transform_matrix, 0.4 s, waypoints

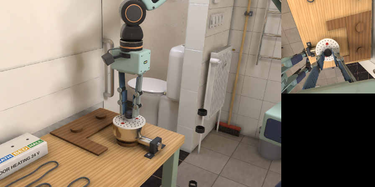R 426 336 111, 0 0 -100, 97 23 0, 30. Camera -114 857 454, 64 -67 -36, -71 -70 4
matrix: -0.230 0.973 0.003 0.426 0.973 0.230 0.001 0.336 0.000 0.003 -1.000 0.111; gripper: 0.030

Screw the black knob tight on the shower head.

matrix: -0.219 0.976 0.008 0.429 0.976 0.219 0.003 0.335 0.001 0.009 -1.000 0.116; gripper: 0.060
